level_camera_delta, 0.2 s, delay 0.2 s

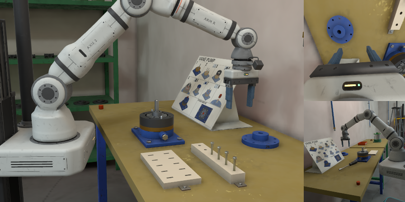R 303 233 1079, -1 100 1, -92 0 -39, 76. Base. Camera 368, 0 20 98, 100 0 0

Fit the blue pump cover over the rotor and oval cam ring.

R573548484500498499500
